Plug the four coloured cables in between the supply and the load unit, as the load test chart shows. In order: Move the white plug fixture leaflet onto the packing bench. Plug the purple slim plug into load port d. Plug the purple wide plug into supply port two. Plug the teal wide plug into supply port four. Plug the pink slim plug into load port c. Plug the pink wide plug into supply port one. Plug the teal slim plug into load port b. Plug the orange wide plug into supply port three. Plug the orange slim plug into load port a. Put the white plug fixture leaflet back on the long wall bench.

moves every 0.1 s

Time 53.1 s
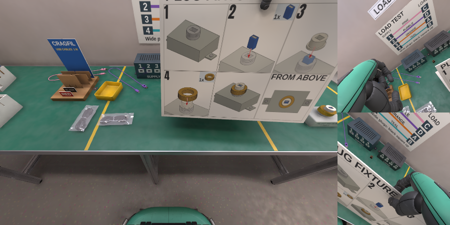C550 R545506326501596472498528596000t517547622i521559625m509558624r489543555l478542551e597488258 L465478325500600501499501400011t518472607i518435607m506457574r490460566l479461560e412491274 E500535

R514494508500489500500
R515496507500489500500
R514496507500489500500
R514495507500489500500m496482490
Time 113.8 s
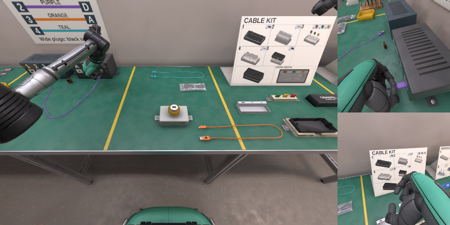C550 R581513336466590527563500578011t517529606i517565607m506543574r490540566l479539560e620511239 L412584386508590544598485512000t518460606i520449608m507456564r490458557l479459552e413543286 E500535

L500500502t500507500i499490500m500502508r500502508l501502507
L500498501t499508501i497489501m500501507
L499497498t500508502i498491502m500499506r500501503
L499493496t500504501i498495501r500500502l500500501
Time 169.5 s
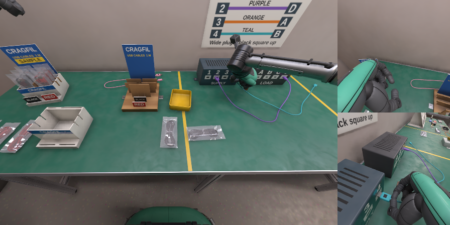C550 R577583368498588547600500505000t518540607i519550608m507546563r490544556l478542551e600528274 L414514336534590527562500422005t517468607i518439608m506456574r490460566l478461559e374526249 E500535

R499501507503503500500
R499501508503503500500
R499501509
R499501510
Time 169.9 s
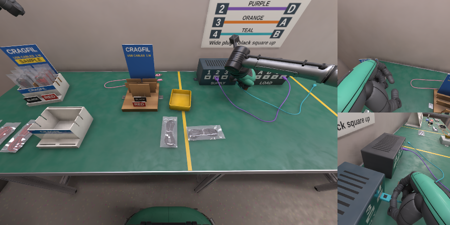C550 R577583370499586550600500501000t518540606i519550608m507546563r490544556l478542551e598528276 L414514336534590527562500422005t517468607i518439608m506456574r490460566l478461559e374526249 E500535

R500501509501500500500
R500500506
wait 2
R499500505i504482486
R500500504t502513491i503488491m500499503r500499502l501499502
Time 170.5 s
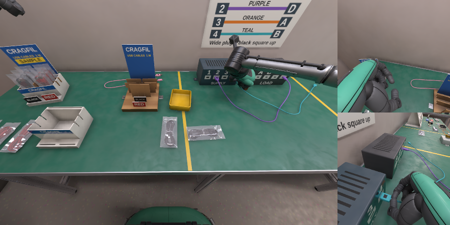C550 R577584370500586551600500501000t518540606i519550608m507546563r490543556l478542551e598529276 L414514336534590527562500422005t517468607i518439608m506456574r490460566l478461559e374526249 E500535

R500499503t500502497i500500497r500497504
R500499502t500494500i499510500m500498510r500498506l501497507
R500498500t500493501i499510500m500499506l500498504
R501496499t500493501i499510501r500500503
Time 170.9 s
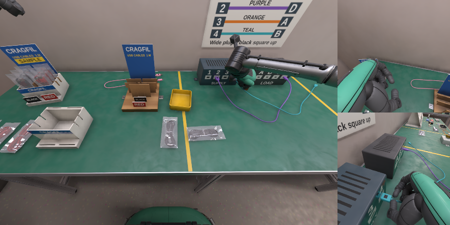C550 R577583369500586551600500501001t518535606i518559607m507543571r490541562l478539557e599528275 L414515336534590527562500422005t517468607i518439608m506456574r490460566l478461559e375526248 E500535

R501492496t500494501i499507501m500500502r500500502l500500502e502493498
R501487493i500501500m499500503r500500502
R501480488499499500500t500500501r500500502
R500475484499498500500t500502500r500500502l501500502
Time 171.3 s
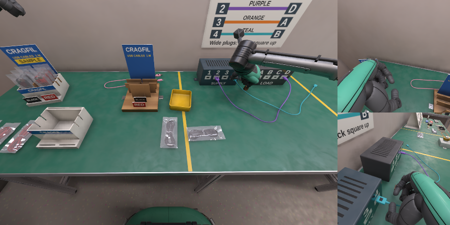C550 R578578366499586551600500502007t517531607i518562608m506543573r490541564l478539558e601526273 L414515336534590527562500422005t517468607i518439608m506456574r490460566l478461559e374526248 E500535

R500473482499494500500i500498500m500500501
R501474482499491500500r500499501
R502477485499486500500r500499501
R502481488499484500500
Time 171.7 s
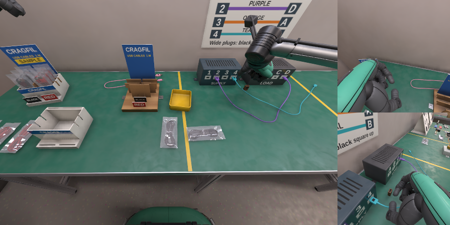C550 R578567359491587549598500518004t517533606i518561608m506543574r490540566l479539560e608523265 L414515336534590527562500422005t517468607i518439608m506456574r490460566l478461559e374526248 E500535

R501485490498484500500
R501488491498485500500e513497481
R501492492499489500500e510496484
R500495494499493500500
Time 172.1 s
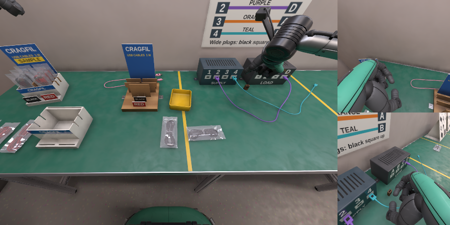C550 R578562355483588545593500536004t517533606i518561608m506543574r490540566l479539560e614522257 L414515336534590527562500422005t517468607i518439608m506456574r490460566l478461559e374526248 E500535

hold
R500499499500499500500
hold
hold
B500501500
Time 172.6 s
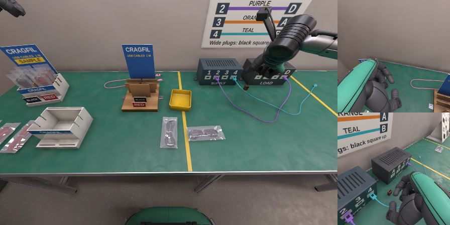C550 R578562355482588544593500538004t517533606i518561608m506543574r490540566l479539560e615521255 L414515336534590527562500422005t517468607i518439608m506456574r490460566l478461559e374526248 E500535

B500506500
B500516500
B500528500
B500539501
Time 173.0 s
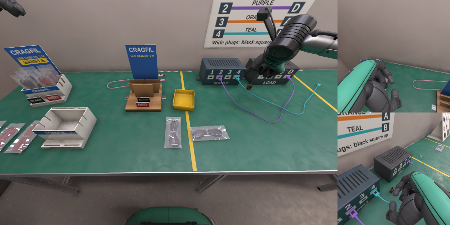C550 R577562355482588544593500538004t517533606i518561608m506543574r490540566l479539560e613521255 L414514336533590527562500422005t517468607i518439608m506456574r490460566l478461559e373526248 E500535

B500548501
B500555501
B500559500
B500561500
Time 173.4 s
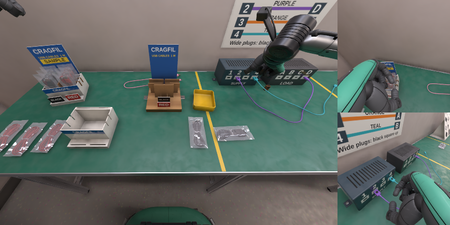C550 R578562355482588544593500538004t517533606i518561608m506543574r490540566l479539560e614521256 L414515336534590527562500422005t517468607i518439608m506456574r490460566l478461559e374526248 E500535

B499561501
B499558501
B500552501
B500543501
